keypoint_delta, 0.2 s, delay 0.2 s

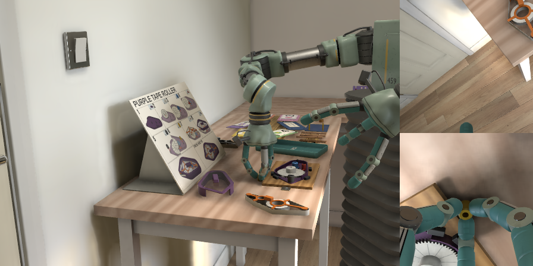R 156 421 1249, 0 100 0, -19 0 98, 10, tips 0 -13 146, 10 6 146, -12 7 146. L 254 239 857, -70 64 32, 47 8 88, 142, tips 0 82 147, 71 -41 147, -71 -41 147. Base. Camera 441, -1 23 97, 100 4 0

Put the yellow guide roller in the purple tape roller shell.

R501489500498499510502499491t500513494i484491491m517491490 L500500500500500499500500499 B500500500
